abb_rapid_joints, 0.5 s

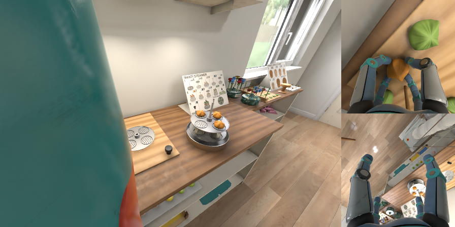R joints 92 33 -49 93 98 -115 -8, 412 -73 550, 0 0 -100, 0 100 0, 126, tips 0 -73 123, 72 0 123, 0 72 123, -72 0 123. L joints -25 54 10 36 -96 55 -72, -16 767 26, -1 0 -100, 100 -2 -1, 44, tips 0 28 124, 29 0 123, 0 -29 124, -30 0 124. Torso joints 655. Base. Head 60 32. Camera 120 78 471, 42 74 -53, 87 -50 0
T_ROB_R: MoveAbsJ [92.0,32.5,-48.5,92.7,98.4,-114.8,-8.2], vmax, fine, tool0;
T_ROB_R: g_MoveTo 126.1;
T_ROB_R: Set_thumb [0.0,-72.6,123.2];
T_ROB_R: Set_index [72.4,0.0,123.3];
T_ROB_R: Set_middle [0.0,72.4,123.3];
T_ROB_R: Set_ring [-72.4,0.0,123.3];
T_ROB_L: MoveAbsJ [-24.8,54.3,10.1,35.5,-96.4,55.2,-71.5], vmax, fine, tool0;
T_ROB_L: g_MoveTo 44.3;
T_ROB_L: Set_thumb [0.0,28.3,123.7];
T_ROB_L: Set_index [28.6,0.0,123.5];
T_ROB_L: Set_middle [0.0,-29.4,123.7];
T_ROB_L: Set_ring [-29.6,0.0,123.7];
Set_torso [654.8];
Set_base [0.0,0.0,0.0];
Set_head [60.0,31.9];

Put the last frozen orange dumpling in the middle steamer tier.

T_ROB_R: MoveAbsJ [91.9,32.5,-48.6,92.7,98.3,-114.8,-8.3], vmax, fine, tool0;
T_ROB_L: MoveAbsJ [-43.9,57.9,15.4,64.9,-97.8,56.3,-52.0], vmax, fine, tool0;
T_ROB_L: g_MoveTo 29.0;
T_ROB_L: Set_thumb [0.0,25.1,123.4];
T_ROB_L: Set_index [25.8,0.0,123.1];
T_ROB_L: Set_middle [0.0,-24.8,121.9];
T_ROB_L: Set_ring [-24.8,0.0,121.8];
Set_head [59.9,31.9];
